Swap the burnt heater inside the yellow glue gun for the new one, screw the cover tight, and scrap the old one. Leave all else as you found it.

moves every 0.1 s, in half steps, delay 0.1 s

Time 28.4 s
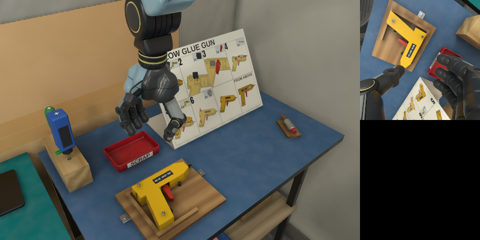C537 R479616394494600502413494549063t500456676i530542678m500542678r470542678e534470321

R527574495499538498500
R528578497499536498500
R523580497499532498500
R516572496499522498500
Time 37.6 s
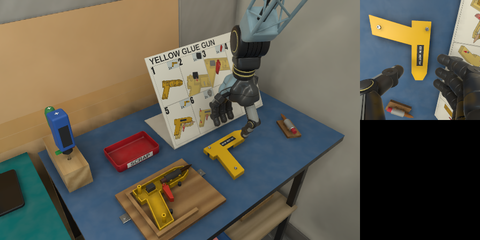C537 R537643435497600502439497579066t500454676i530543679m500543678r470542678e554493353

R493466495495500496500
hold
R497496499
hold
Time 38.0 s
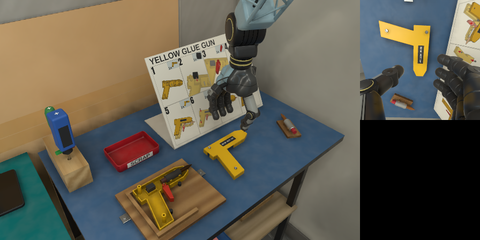C537 R536636434500600500439500579065t500454676i530543679m500543678r470542678e551489350

hold
Rt500498501i500504501m500502500r500505501
Rt500487504i500519501m500514503r500520502
Rt500470504i500554495m500530503r500555495
R500500500t500459500i500560489m500535501r500560489
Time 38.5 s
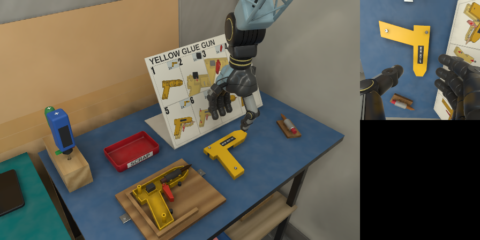C537 R536636434500600500439500579073t500451677i530549680m500547679r470549679e551489350

Rt500466497i500556478m500532497r500556478
Rt500481496i500528485m500520496r500528485
Rt500492497i500514490r500514490
Rt500496498i500508494r500508494
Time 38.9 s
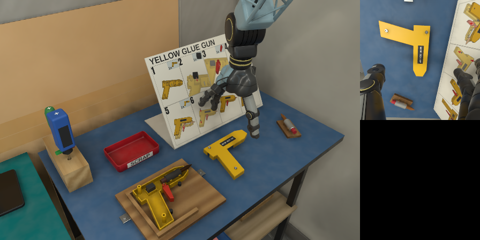C537 R536636434500600500439500579152t500411678i530616663m500587679r470617663e551489350

Ri500506495
R492500493t500502499m500496500
R478502480t500506500m500493500
R457504462t500509500m500490500
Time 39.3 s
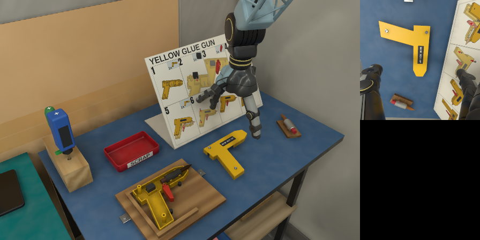C537 R535637434500600500439500579152t500409676i530624657m500589678r470625657e551489350

R439504446503500501500t500510500m500490500
R428504437504500503500t500510500m500490500
R422504431t500508500m500490500
R422506431502500504500t500506500m500489500
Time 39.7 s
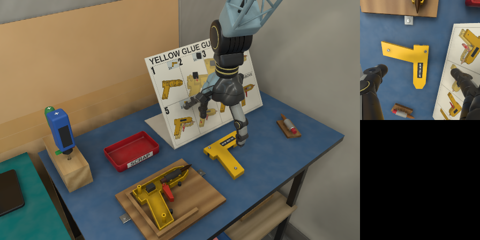C537 R523637423499600502439498579131t500421676i530625657m500576678r470625657e545485345

R420506432t500506500m500489500
R422504431504500503500t500507499m500489500
R422504431t500508499m500489500
R425510431502500504500t500508499m500489500
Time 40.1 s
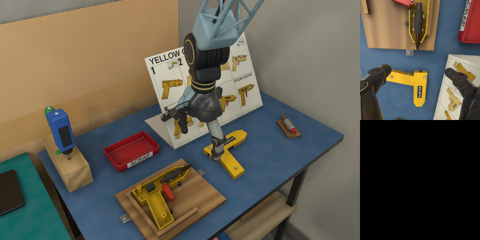C537 R506639409497600504439495579110t500429676i530625657m500562678r470625657e536481337

R428522437t500508500m500489500
R444532451501498502500t500509500m500489496
R470540473t500509500m500488491
R491534491501500502500t500510500m500489487
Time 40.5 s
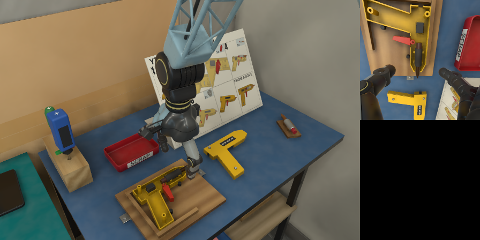C537 R491643395496600505439493579087t500437676i530625657m500548677r470625657e527480332

R499516498t500509500m500490486
R499502498t500509499m500490491
Rt500510494m500490495
Rt500511489m500490499
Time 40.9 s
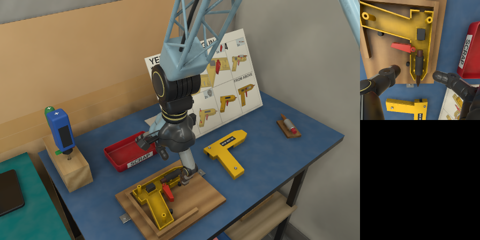C537 R490647394495600506439493579062t500448676i530625657m500533661r470625657e525482334

Rt500511485m500494499
Rt500510487m500495500
Rt500510492
Rt500508497
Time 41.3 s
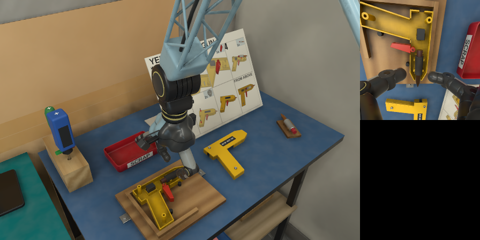C537 R490647394495600506439493579038t500463661i530625657m500524660r470625657e525482334

Rt500506500
Rt500505501
Rt500502501
Rt500503499i500498502m500496498r500499501
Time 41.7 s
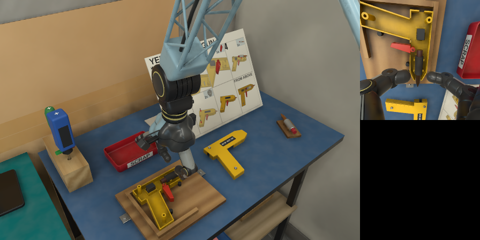C537 R490647394495600506439492579028t500471658i530625657m500523660r470625657e525482334

Rt500503500i500500501m500500499r500500499
R503510501t500502499m500498499r500499500
R503524501t500504498i500496504m500495498r500497502
R503536501t500501500i500500499m500501501r500503497
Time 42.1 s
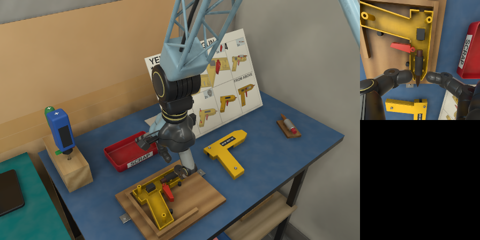C537 R490648394495600506439492579024t500474658i530625657m500521659r470621660e525483334

R503540501i500501499r500503497
R503534501t500500501i500503497m500504502r500503497
R500524500r500503497
R500512500r500504497
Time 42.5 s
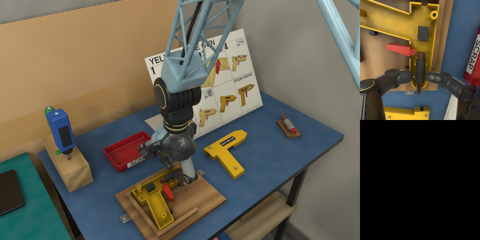C537 R491656394495600506439493579023t500475658i530624657m500521660r470617664e523488339

hold
R500506500
Rr500505496
Rt500499502r500505495
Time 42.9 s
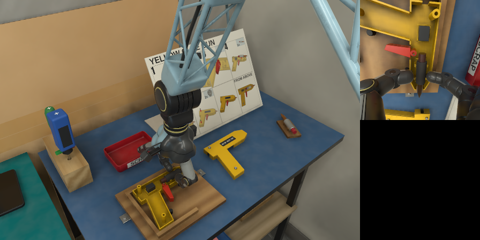C537 R491657394496600506439493579023t500476657i530625657m500522660r470620661e523488339

R500504500500500500500t500503502m500496500
Rt500504501m500495500
Rm500495500r500501499
R498506501t500503501m500495500
